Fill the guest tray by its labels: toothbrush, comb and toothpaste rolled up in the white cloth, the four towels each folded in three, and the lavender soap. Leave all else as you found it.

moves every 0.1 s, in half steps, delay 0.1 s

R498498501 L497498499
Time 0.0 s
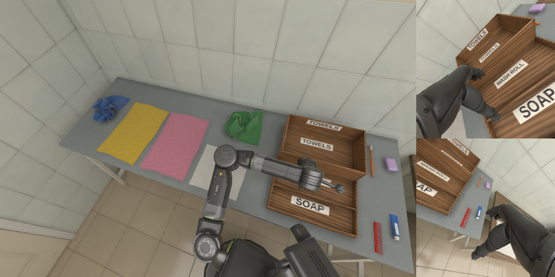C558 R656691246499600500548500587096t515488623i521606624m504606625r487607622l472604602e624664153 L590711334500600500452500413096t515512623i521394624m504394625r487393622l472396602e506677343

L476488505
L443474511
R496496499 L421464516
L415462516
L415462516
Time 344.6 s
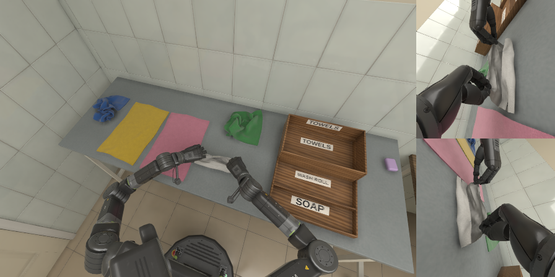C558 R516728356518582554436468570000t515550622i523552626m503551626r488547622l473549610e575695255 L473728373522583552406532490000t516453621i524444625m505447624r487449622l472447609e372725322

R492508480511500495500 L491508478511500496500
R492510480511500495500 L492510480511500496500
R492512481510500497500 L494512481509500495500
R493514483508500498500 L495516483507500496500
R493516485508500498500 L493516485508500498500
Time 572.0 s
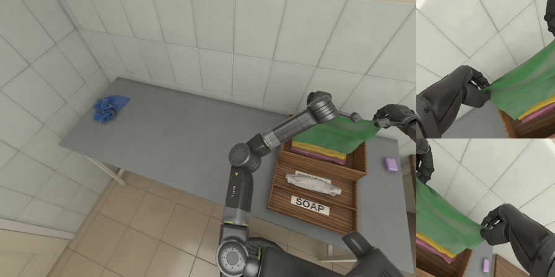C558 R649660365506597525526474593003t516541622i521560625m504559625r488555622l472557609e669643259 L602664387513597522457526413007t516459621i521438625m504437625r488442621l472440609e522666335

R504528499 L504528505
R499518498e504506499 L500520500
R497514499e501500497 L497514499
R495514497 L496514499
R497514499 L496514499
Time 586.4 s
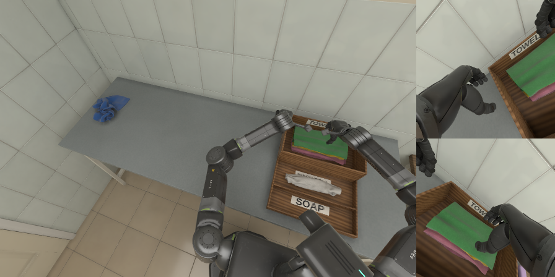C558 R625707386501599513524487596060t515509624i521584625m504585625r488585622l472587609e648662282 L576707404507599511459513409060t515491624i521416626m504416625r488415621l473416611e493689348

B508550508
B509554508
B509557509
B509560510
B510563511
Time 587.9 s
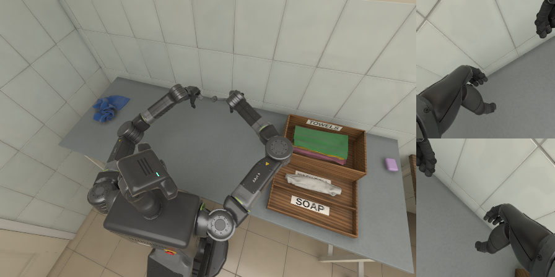C558 R509707444500599513512487598060t515509624i521584625m504585625r488585622l472587609e544662343 L458707455506599511471513405060t515491624i521416626m504416625r488415621l473416611e382688389

B512573512
B511572512
B511571512
B511569511
B510567511
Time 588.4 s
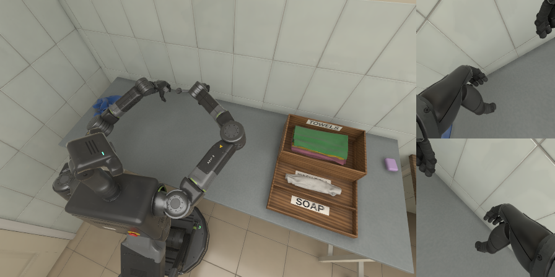C558 R465707461499599513508487599060t515509624i521584625m504585625r488585622l472587609e505662362 L413707470506599512475513404060t515491624i521416626m504416625r488415621l473416611e341688401

B510564511
B510562510
B510560510
B509556509
B508553509
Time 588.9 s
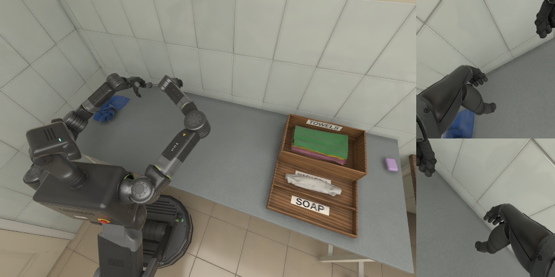C558 R430707473498599513504487599060t515509624i521584625m504585625r488585622l472587609e477662374 L378707480505599512479513403060t515491624i521416626m504416625r488415621l473416611e312688408

B508549508
B508547508
B507542507
B506538506
B505534505
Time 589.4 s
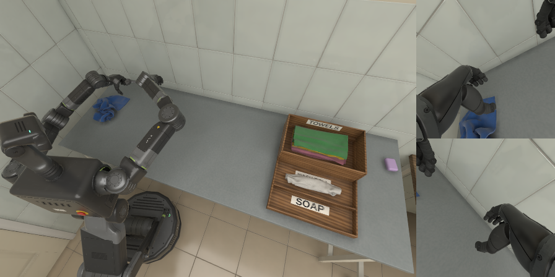C558 R400707483498599513501487599060t515509624i521584625m504585625r488585622l472587609e449662385 L348707488505599512481513403060t515491624i521416626m504416625r488415621l473416611e283688414

B504529505
B504524504
B504520503
B503515502
B501510502
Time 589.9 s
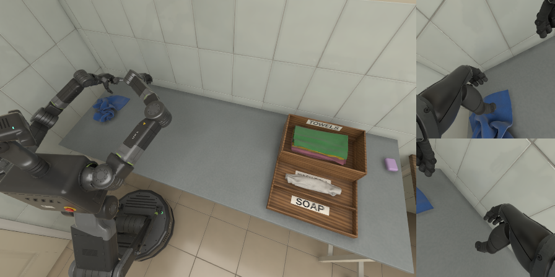C558 R384707487498599513500487599060t515509624i521584625m504585625r488585622l472587609e433662391 L332707492505599512483513402060t515491624i521416626m504416625r488415621l473416611e266688417

B501505501
hold
hold
hold
L499498498
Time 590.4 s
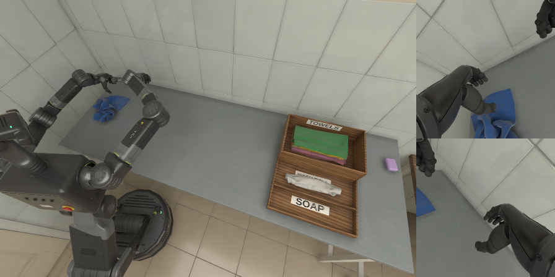C558 R383707488498599513500487599060t515509624i521584625m504585625r488585622l472587609e430662392 L331707492505599512483513402060t515491624i521416626m504416625r488415621l473416611e264688418

hold
hold
hold
hold
R483506499500496500500t500501500m500499500r500499500 L486488475498506501500t500499500r500501500l499498499
R465512502497494499500t500502500i500499500m500498500r500498500l500499500 L474478451499512503500t500498500i500501500m500501500r500502500l499496499
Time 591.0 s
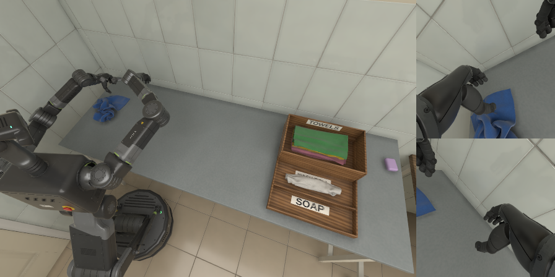C558 R382707488498599513500487599060t515509624i521584625m504585625r488585622l472587609e430662392 L331707492505599512483513402060t515491624i521416626m504416625r488415621l473416611e264688418

R455516504497492497500t500505500i500497500m500499500 L467474441499516503500t500495500i500502500l499498499
R454514502497492499500t500502500i500498500m500498500r500498500l500498500 L467474441497516503500t500498500m500502500r500502500l499495498
R459518502497492499500t500503500i500498500 L469474441496516501500t500497500i500502500l499500499
R459516502497492499500t499500500m500498500r500498500l500498500 L473474439496516501500t500492500i500504500m500503500r500502500l499500498
R459516502497492499500t500504500i500498500m499500500l500499500 L471476440495514504500t500498500i500501500m500501500l499498498
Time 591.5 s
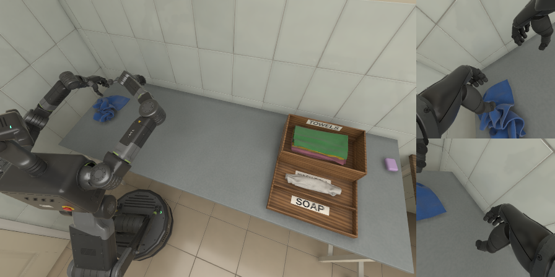C558 R371712489498599510492490599054t515513624i521581625m504583625r488583622l472584609e423664397 L323700477504599510469511406054t515487625i521418626m504418625r488417622l473417611e249689415

R459516502497492499500t500501500i500499500m500498500l500499500 L471476440495514504500t500501500r500502500l500495498
R459516502497492499500t500504500i500498500m500499500e467504516 L471474442497516503500i500499500m500501500r500501500l500500499e460490487
R458516505497490499500t500499500i500500501m500498500 L471476442497516503500e460490487
R454520506497488499500 L476484449497516503500i500501500e469494489
R446526508496486499500i500501500 L483494457494518502500
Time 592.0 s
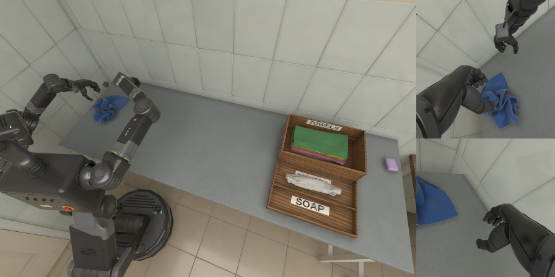C558 R361716490499600507485492599050t515516624i521580625m504581625r488581622l472583609e416666401 L316695463503600507457508410052t515486625i521419626m504420625r488419622l473416609e241688412

R443526513497486499500 L486496462494518502500
R443528513497486499500t500499500 L486500462494518502500
R443528511497484499500 L486498460495518504500
R445524511498484501500 L486496460495516504500
R445526511498486501500 L488496460496516501500
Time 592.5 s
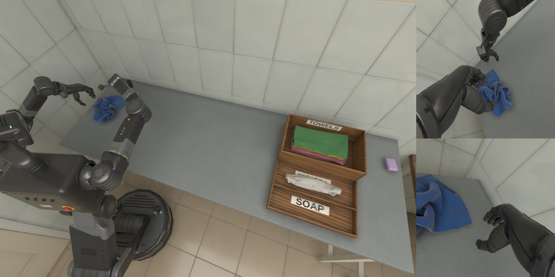C558 R346724493500600504471496596052t515514624i521581625m504580625r488581622l472583609e403672406 L311695453501600503443503418052t515487625i521420626m504420625r488419622l473417609e234689409

R447528510497486499500 L488498462496516501500
R453532510499490498500 L492500475496512501500
R465536509500494500500
R473538506501496502500
R476536505501496502500
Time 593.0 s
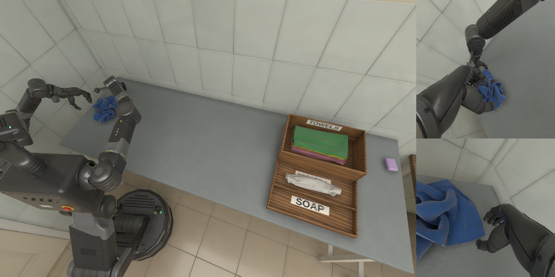C558 R332734497500600501461499592052t515514624i521581625m504580625r488581622l472583609e386681409 L308695445500600500434500425052t515487625i521420626m504420625r488419622l473417609e231689407

R484528503
R496520499502498499500
R501516497
R503516497
R503514497
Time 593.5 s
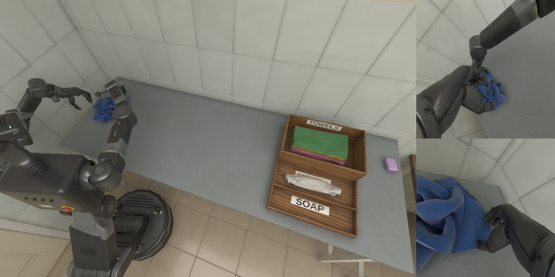C558 R329741498499600502459498591052t515514624i521581625m504580625r488581622l472583609e381685408 L309695445500600500434500425052t515487625i521420626m504420625r488419622l473417609e231689407

R503514497e494502500
R501508497
hold
L502498499
hold
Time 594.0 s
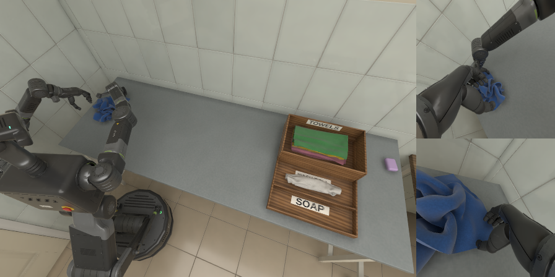C558 R329743498500600502459498591052t515513624i521581625m504580625r488581622l472583609e381685408 L309694445500600500434500425052t515487625i521420626m504420625r488419622l473417609e231689407

hold
Ri501499500
hold
L503498497
hold
Rm500501501 L504498499
hold
Ri499500501
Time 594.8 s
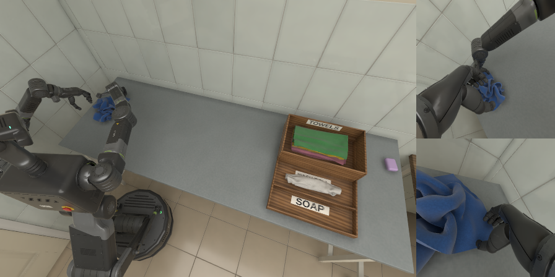C558 R329743498499600502459498591052t515513624i522580625m504580625r488581622l472583609e380685408 L309695446500600500434500425052t515487625i521420626m504420625r488419622l473417609e231689407

Rt500502500i499498500m500499500r500498500l500498500
R501504496t500505500m500498500r500493500l500493500
Rt501512499i500494499m500496499
R499504496t501519498i500491499m500495499
R499504496t501518497i500491499m500494499r500497500l500497500
R496504495t501514497i500492499m500494499r500495500l500496500
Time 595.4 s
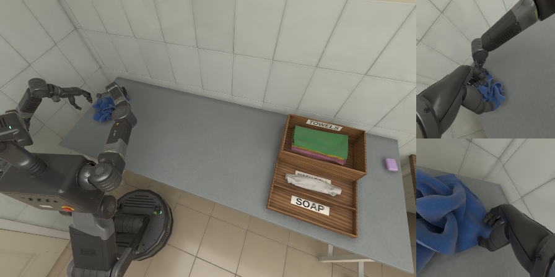C558 R329743498500600502459498591034t515526623i521573625m504576625r488575622l472576609e380685408 L309695446500600500434500425052t515487625i521420626m504420625r488419622l473417609e231689407

Rt501507499i500494500m500494500r500494500l500494500
R498502494t500502500i500496500r500494500l500494500
R498500494t500499501i500497500m500497500r500495500l500495500
Rt500498501m500497500r500495500l500496500
R498502494l500497500
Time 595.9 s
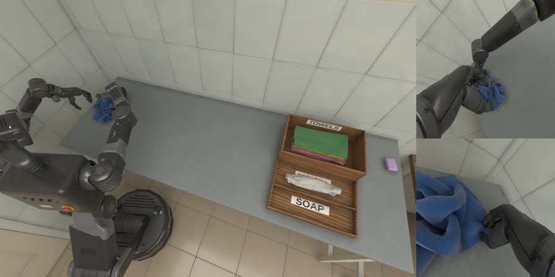C558 R328744498499600502459498591017t516534622i521566624m504568624r488566622l472568609e380685408 L309695446500600500434500425052t515487625i521420626m504420625r488419622l473417609e231689407

R498502492t500499501i500498500l500497500
R498502492m500498500r500498500
R498502494t500506499i500496500m500497500
R498502494t501508498i500494499m500496500r500498500l501498500
R498502494t501509498i500494499m500496500r500498500
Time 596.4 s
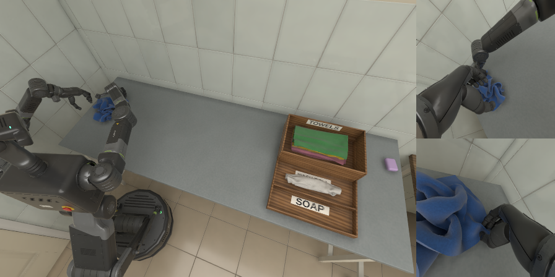C558 R328744497499600502459498591012t516536622i521563624m504565624r488563622l472565609e380685408 L309694446500600500434500425052t515487625i521420626m504420625r488419622l473417609e231689407

R498502494t501507498i500495499m500496500r500497500l500497500
R498500494i500495499l500497500
R498500494t501506498i500495499m500497500r500497500l500497500
R498500494t501507498i500495499r500497500
R498502494i500494499m500497500l500498500
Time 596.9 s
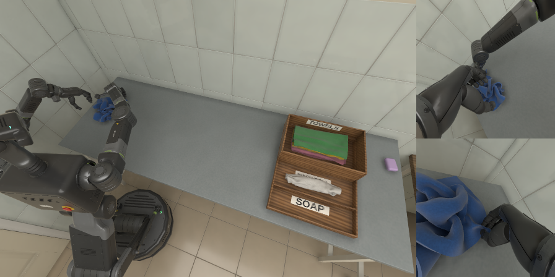C558 R327744497499600502459498591004t516540621i521559624m504560624r488560622l472561609e380685408 L309695446500600500434500425052t515487625i521420626m504420625r488419622l473417609e231689407

R498502494
Rt501508497i500494498m500497499r500498500l500498500
Rt501509497i500493498r500497500l500498500
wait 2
R500500494t501510497m500497500
R501492491
R503480489r500498499l500499500
R507472487i499492498m501497499e520494502
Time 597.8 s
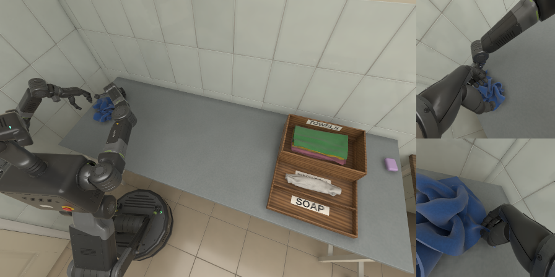C558 R327743496499600502459498591003t516540622i521559625m504558625r488557622l472558609e381684408 L309695446500600500434500425052t515487625i521420626m504420625r488419622l473417609e231689407

R510472486500502500500t501511496r500497499l500498500e523494501 L503496495
R519482473500510500500i499491497e544490499
R532490461500518500500m500496499e563482495
R540496454498520501500
R540496452498520501500t501512496
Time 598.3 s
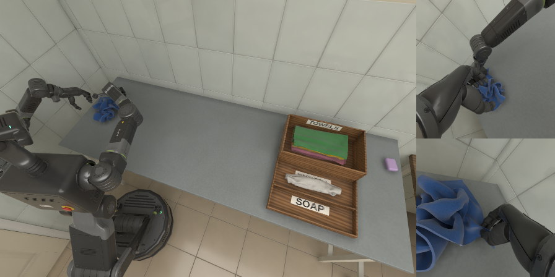C558 R332738490500600502467498594003t516540623i521558625m504557625r488555622l472556609e395680408 L309694445501600500434500425052t515487625i521420626m504420625r488419622l473417609e231689407

R540498452500522500500i500491497
R538498453500522500500
R540500452498522501500m500496498r500498500l500499500
R540498452498522501500
R538496455500522500500t501513495e540484486
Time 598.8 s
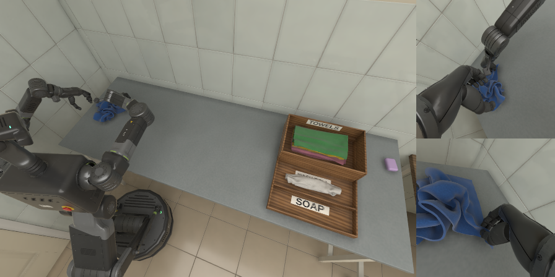C558 R341739479500600502485498599003t516540623i521558625m504557625r487554622l472555609e407677405 L309694445500600500434500425052t515487625i521420626m504420625r488419622l473417609e231689407

R538498453500520500500
R534498448498520501500
R530498442497520499500
R528498441499520498500
R528498441500520500500
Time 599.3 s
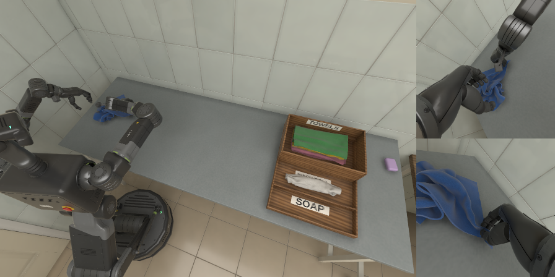C558 R351738464500600502506498600003t515540623i521558625m504557625r487554622l472555609e419675400 L309694445500600500434500425052t515487625i521420626m504420625r488419622l473417609e231689407

R528498441498520501500e527494485
R528498441497520499500e525492486
R528498441497520499500e523494487
R528500441498520501500e521498487
R526500442500520500500
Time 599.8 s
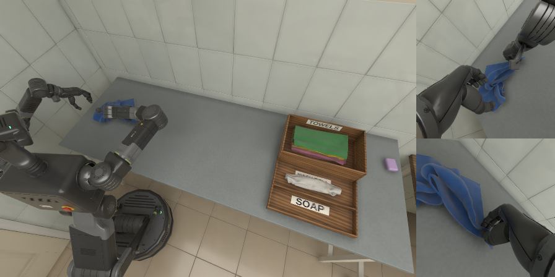C558 R358738449500600502524498597003t515540623i521559625m504557625r487554622l472555609e426674396 L309694445500600500434500425052t515487625i521420626m504420625r488419622l473417609e231689407

R528498441499520498500
R528498441499518498500
R527498439498520501500e517494488
R528498441498520501500e513488490
R528498441499520498500e513490490
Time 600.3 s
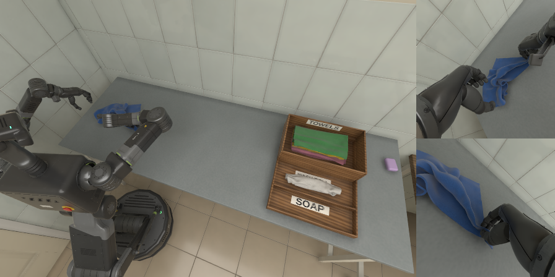C558 R365738435500600502540498592003t515540623i521558625m504557625r487554622l472555609e431674393 L309694445500600500434500425052t515487625i521420626m504420625r488419622l473417609e231689407

R528498441499520498500e513498490
R525500446498518501500e515502489
R517500466498512501500e508504493
R507498487
R499498496499500498500
